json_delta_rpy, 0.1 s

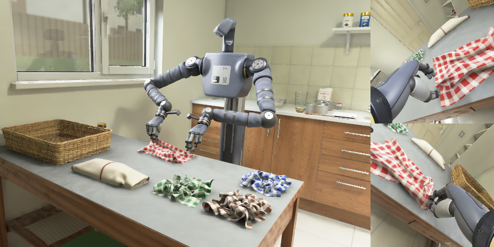R 487 -206 37, 17 2 -98, 98 9 18, 0, tips 20 51 120, 26 61 127, 5 39 118, -10 43 56, -22 42 51. L 517 70 48, 27 3 -96, -96 -10 -27, 39, tips 15 -20 125, 23 -73 126, 7 -73 125, -10 -40 66, -21 -39 60. Base. Camera 1664 813 463, -81 -55 -21, -57 82 4

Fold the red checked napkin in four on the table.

{"right": {"position": {"x": -5.5, "y": 1.1, "z": 2.9}, "rotation": {"roll": 0.0, "pitch": 0.0, "yaw": -0.5}}, "left": {"position": {"x": 2.9, "y": -0.5, "z": -2.9}}}
